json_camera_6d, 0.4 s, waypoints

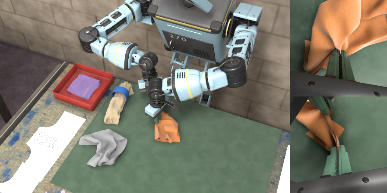R 37 35 1663, 11 91 41, -99 14 -5, 3. L 56 104 1602, 4 65 76, -64 60 -47, 3. Base. Camera 2158, -3 -66 -75
{"right": {"position": [0.037, 0.035, 1.663], "rotation": [0.106, 0.395, -0.913, -0.989, 0.139, -0.054], "gripper": 0.003}, "left": {"position": [0.056, 0.104, 1.602], "rotation": [0.766, 0.469, -0.441, -0.642, 0.604, -0.473], "gripper": 0.003}, "base": [0.000, 0.000, 0.000]}

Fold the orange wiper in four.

{"right": {"position": [0.036, 0.033, 1.664], "rotation": [0.105, 0.398, -0.911, -0.989, 0.138, -0.054], "gripper": 0.001}, "left": {"position": [0.056, 0.105, 1.601], "rotation": [0.765, 0.464, -0.446, -0.642, 0.603, -0.474], "gripper": 0.018}, "base": [0.000, 0.000, 0.000]}
